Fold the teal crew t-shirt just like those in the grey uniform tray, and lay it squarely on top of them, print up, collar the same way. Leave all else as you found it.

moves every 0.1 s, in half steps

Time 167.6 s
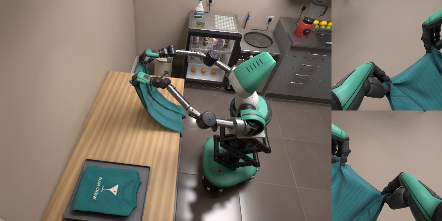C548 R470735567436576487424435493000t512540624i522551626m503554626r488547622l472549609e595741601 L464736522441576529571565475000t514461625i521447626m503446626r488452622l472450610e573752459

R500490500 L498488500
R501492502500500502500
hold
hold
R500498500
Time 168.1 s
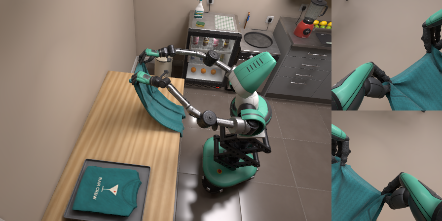C548 R469734567435575487425434493000t512540624i522551626m503554626r488547622l472549609e595741600 L463735522441575529571565475000t514461625i521447626m503446626r488452622l472450610e573751460

hold
hold
hold
hold
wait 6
R504508501 L502508499
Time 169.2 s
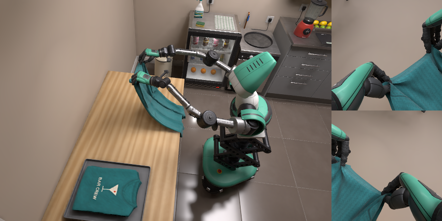C548 R469734567435575487425434493000t512540624i522551626m503554626r488547622l472549609e595741600 L463735522441575529571565475000t514461625i521447626m503446626r488452622l472450610e573751460

R506520499 L506520499
R506528499 L506528499
R507530497 L507532497
R511534498 L511536496
R515540499 L513540497
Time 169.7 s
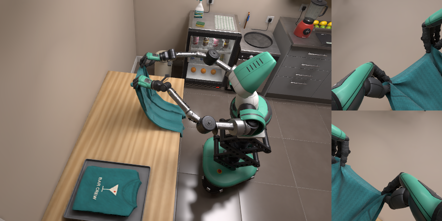C548 R471743567435575487425434494000t512540624i522551626m503554626r488547622l472549609e597743606 L465743521441575529571566475000t514461625i521447626m503446626r488452622l472450610e573756454

R517544498 L517544498
R521548499e513510532 L521548499
R525552498e514512536 L526552496500500500500
R530552497e516518537 L530552495e510528457
R536550496500500500500e518522537 L536550494e512526458
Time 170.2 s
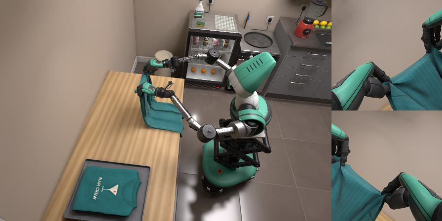C548 R478757566435575487425434494000t512540624i522551626m503553626r488547622l472549609e601747615 L472757521440575529571566475000t514461625i521447626m503446626r488452622l472450610e574764444

R540544495e520522537 L540546495500500500500e513528460
R542540495e521520536 L542538495e515526462
R545532494500500500500e521518532 L542532495e514522464
R545524494e522514530 L543524493500500500500e516516467
R542518495500500500500e519512525 L545520494
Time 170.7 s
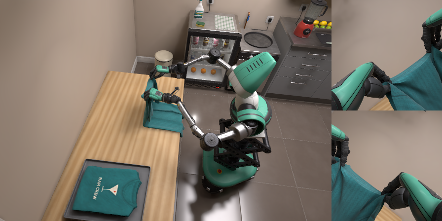C548 R489766565435575487426434494000t512540624i522551626m503553626r488547622l472549609e606753624 L483766519440574529570567475000t514461625i521447626m503446626r488452622l472450610e578771434

R540512495e519510523 L542512495
R538514494e518510521 L538514494500500500500
R533512497e518504519 L532510495
R531512497 L530512497
R528512496 L528512496
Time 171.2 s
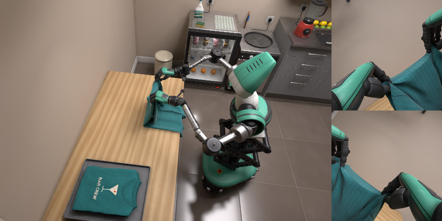C548 R499770563434574487426433494000t512540624i522551626m503553626r488547622l472549609e611755629 L492770518440574529570567475000t514461625i521447626m503446626r488452622l472450610e582774428

R525508498 L526508496
R523508497 L523508497
R519506498500500502500 L519508498
R511504498 L511504498
hold
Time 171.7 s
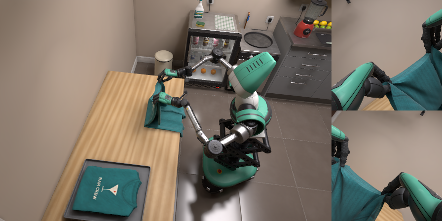C548 R503772563434574487426433494000t512540624i522551626m503553626r488547622l472549609e613757632 L497772518440574529570567475000t514461625i521447626m503446626r488452622l472450610e584776425

hold
hold
hold
hold
hold
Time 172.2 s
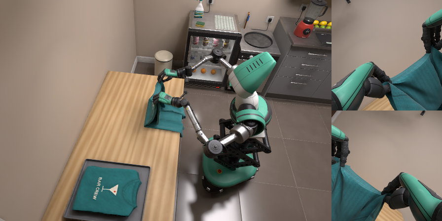C548 R503772563434574487426433494000t512540624i522551626m503553626r488547622l472549609e613757632 L497772518440574529570567475000t514461625i521447626m503446626r488452622l472450610e584775425

hold
hold
hold
hold
hold
hold
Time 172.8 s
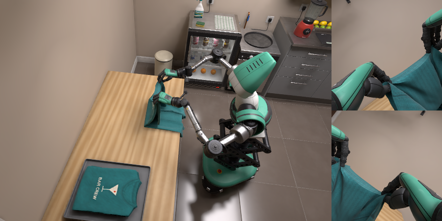C548 R503772563434574487426433494000t512540624i522551626m503553626r488547622l472549609e613757632 L497772518440574529570567475000t514461625i521447626m503446626r488452622l472450610e584775425

hold
hold
hold
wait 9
R506494501 L502492499
R510486500 L507486497501500502500
